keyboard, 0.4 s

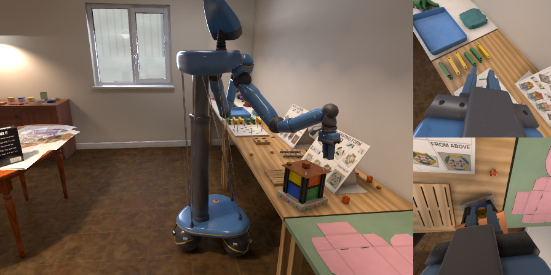R 601 499 1226, 8 99 -10, 33 -12 -94, 22. L 348 368 2464, 47 65 60, 79 0 -62, 26. Base. Camera 1523, 0 31 95, 100 -1 0

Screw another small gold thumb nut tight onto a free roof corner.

R> a25 r26 s38 k5 q44 j5 x11
